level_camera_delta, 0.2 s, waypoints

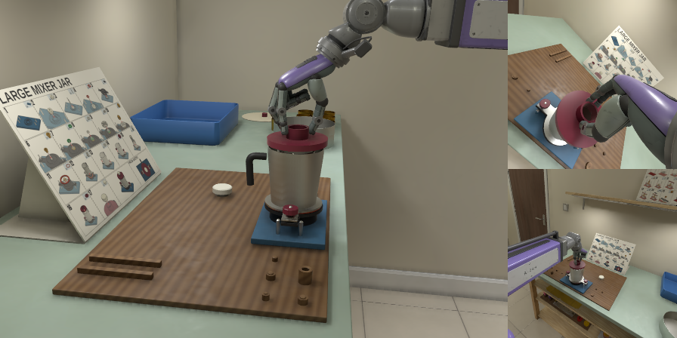R 82 204 922, 0 100 0, -100 0 -2, 34, tips 16 19 122, 24 69 123, 6 68 123, -8 29 64, -17 31 56. Base. Camera 406, 1 30 95, 100 -2 0

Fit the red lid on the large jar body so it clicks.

R498502500500500501485t501522494i499489498m500491497r499500499l500500501 B500500500
